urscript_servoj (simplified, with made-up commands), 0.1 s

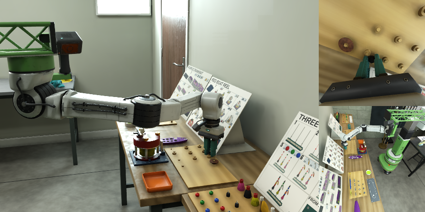R joints 31 84 -92 69 85 -86 10, 987 -37 23, 0 0 -100, -46 89 0, 19. Torso joints 313. Base. Camera 372 -1070 564, 34 90 -27, 94 -35 -1
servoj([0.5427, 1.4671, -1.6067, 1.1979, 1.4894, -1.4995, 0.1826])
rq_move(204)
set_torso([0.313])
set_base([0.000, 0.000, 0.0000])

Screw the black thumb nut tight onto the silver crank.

servoj([0.5489, 1.4874, -1.5971, 1.2120, 1.5043, -1.5170, 0.1890])
rq_move(254)
set_torso([0.318])
set_base([0.000, 0.000, 0.0001])
